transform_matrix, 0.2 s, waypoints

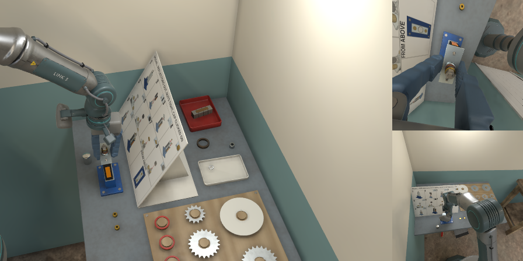R 410 314 136, -10 -5 -99, -92 -39 11, 31. Base. Camera 767 -478 1145, -6 68 -73, 99 13 4
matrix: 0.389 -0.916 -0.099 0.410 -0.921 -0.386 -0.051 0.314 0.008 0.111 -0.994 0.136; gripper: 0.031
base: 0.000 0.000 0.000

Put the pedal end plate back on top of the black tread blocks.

matrix: 0.394 -0.914 -0.099 0.410 -0.919 -0.391 -0.047 0.314 0.004 0.109 -0.994 0.133; gripper: 0.046
